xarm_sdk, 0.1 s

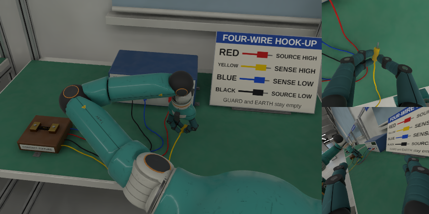R 457 -238 179, 41 91 -9, 84 -41 -37, 126, tips 0 -75 146, 12 74 147, -12 74 147. L 442 213 79, 29 -4 -96, -26 -97 -4, 5, tips 0 12 144, 12 -11 147, -12 -11 146. Base. Camera -344 114 768, 78 18 -60, 24 -97 2
right.set_servo_cartesian([457.1, -237.9, 179.4, -104.0, -67.8, -11.0])
right.set_gripper_position(850)
right.move_thumb(0.0, -74.9, 145.6)
right.move_index(11.5, 73.6, 146.7)
right.move_middle(-11.5, 73.6, 146.7)
left.set_servo_cartesian([442.4, 212.6, 78.7, -177.6, -16.8, -15.5])
left.set_gripper_position(36)
left.move_thumb(0.0, 11.6, 144.4)
left.move_index(11.5, -10.9, 146.7)
left.move_middle(-11.5, -10.9, 146.0)
base.move(0.0, 0.0, 0.0)

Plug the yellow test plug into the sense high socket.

right.set_servo_cartesian([457.1, -237.9, 179.2, -104.0, -67.8, -11.1])
left.set_servo_cartesian([465.6, 265.2, 76.9, -177.4, -19.8, -5.1])
left.set_gripper_position(0)
left.move_thumb(0.0, -9.5, 133.4)
left.move_index(11.5, 8.0, 137.8)
left.move_middle(-11.5, 5.3, 138.8)
base.move(0.1, 0.0, 0.0)
